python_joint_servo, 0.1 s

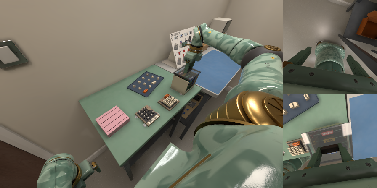R joints 110 91 -99 69 -128 113 -57, 352 -687 1000, 0 0 -100, -3 -100 0, 49. L joints 10 -4 -30 113 66 -158 98, 341 72 781, 0 0 -100, 0 -100 0, 110. Torso joints 318. Base. Head -44 44. Camera 133 -57 1358, 52 -50 -70, -69 -72 0
right.servo_j([1.914, 1.583, -1.732, 1.209, -2.236, 1.969, -0.991])
right.gripper.move(0.049)
left.servo_j([0.171, -0.067, -0.528, 1.967, 1.152, -2.753, 1.707])
left.gripper.move(0.110)
torso.move(0.318)
base.move(0.000, 0.000, 0.000)
head.move(-0.767, 0.769)

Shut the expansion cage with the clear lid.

right.servo_j([1.898, 1.584, -1.742, 1.215, -2.214, 1.933, -0.967])
right.gripper.move(0.039)
head.move(-0.765, 0.769)
